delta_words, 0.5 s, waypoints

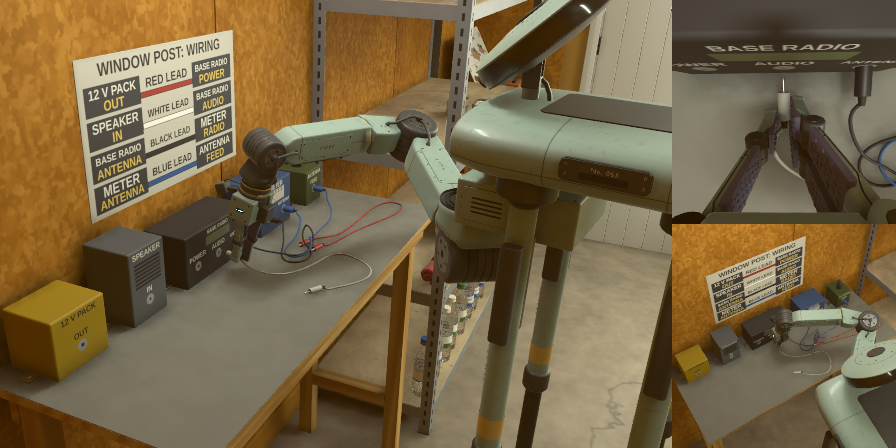R -188 629 1319, -25 96 11, 43 1 90, 11. Base. Camera 1531, 1 39 92, 100 -3 0

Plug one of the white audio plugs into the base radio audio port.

R left 8 up 2 away 4 tipnear 5 cw 1 tipright 10 close 10 B500500500
